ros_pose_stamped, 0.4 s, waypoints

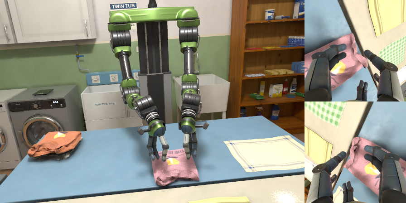R 757 -71 962, 38 3 -93, -80 -48 -34, 43, tips 0 -31 146, 12 30 146, -12 29 147. L 757 60 961, 37 -3 -93, 81 -48 34, 42, tips 0 30 146, 12 -29 147, -12 -29 147. Base. Camera 1541 -138 1458, -95 6 -31, 8 99 -6
right_pose: {position: {x: 0.7571, y: -0.0713, z: 0.9617}, orientation: {x: -0.847, y: 0.496, z: -0.159, w: 0.110}}
right_gripper: {position: 0.0428}
right_thumb: {thumb_x: 0.0000, thumb_y: -0.0305, thumb_z: 0.1457}
right_index: {index_x: 0.0115, index_y: 0.0295, index_z: 0.1464}
right_middle: {middle_x: -0.0115, middle_y: 0.0291, middle_z: 0.1466}
left_pose: {position: {x: 0.7574, y: 0.0596, z: 0.9612}, orientation: {x: 0.846, y: 0.498, z: 0.157, w: 0.109}}
left_gripper: {position: 0.0421}
left_thumb: {thumb_x: 0.0000, thumb_y: 0.0301, thumb_z: 0.1458}
left_index: {index_x: 0.0115, index_y: -0.0289, index_z: 0.1470}
left_middle: {middle_x: -0.0115, middle_y: -0.0292, middle_z: 0.1466}
base: {forward: 0.0000, left: 0.0000, turn_left: 0.000}

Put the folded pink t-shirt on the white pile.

right_pose: {position: {x: 0.6124, y: -0.0761, z: 0.9508}, orientation: {x: -0.853, y: 0.491, z: -0.107, w: 0.140}}
right_thumb: {thumb_x: 0.0000, thumb_y: -0.0311, thumb_z: 0.1457}
right_index: {index_x: 0.0115, index_y: 0.0299, index_z: 0.1464}
left_pose: {position: {x: 0.6094, y: 0.0754, z: 0.9505}, orientation: {x: 0.852, y: 0.494, z: 0.104, w: 0.139}}
left_thumb: {thumb_x: 0.0000, thumb_y: 0.0303, thumb_z: 0.1458}
left_index: {index_x: 0.0115, index_y: -0.0291, index_z: 0.1470}
left_middle: {middle_x: -0.0115, middle_y: -0.0291, middle_z: 0.1465}
base: {forward: -0.0001, left: 0.0000, turn_left: 0.000}
